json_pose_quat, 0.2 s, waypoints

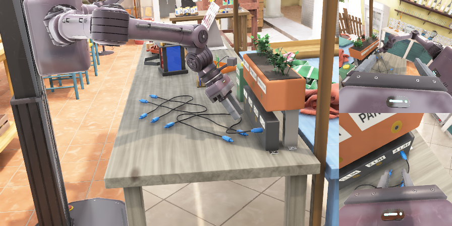R 566 -434 888, 46 -34 -82, -59 -80 0, 34. L 449 78 1236, -6 -98 -19, -98 2 18, 110. Base. Camera 154 -1510 1342, 17 92 -36, 98 -21 -8
{"right": {"position": [0.566, -0.434, 0.888], "rotation": [0.093, 0.906, -0.299, 0.285], "gripper": 0.034}, "left": {"position": [0.449, 0.078, 1.236], "rotation": [0.501, 0.581, -0.510, 0.390], "gripper": 0.110}, "base": [0.000, 0.000, 0.000]}

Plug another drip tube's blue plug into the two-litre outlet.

{"right": {"position": [0.568, -0.397, 0.880], "rotation": [0.133, 0.853, -0.428, 0.268]}, "left": {"position": [0.449, 0.078, 1.235]}}
